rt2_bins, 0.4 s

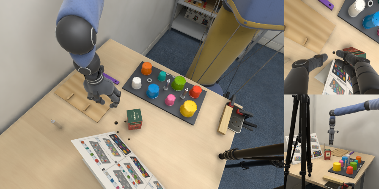R 530 -797 167, 0 10 -100, 3 100 10, 23, tips 0 -24 177, 15 22 178, -15 22 178. Base. Camera 831 -668 783, -49 4 -87, -4 100 7

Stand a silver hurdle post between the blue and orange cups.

0 149 65 129 126 128 31 216 128 128 128 128 128 128 128 128 128 128 128 128
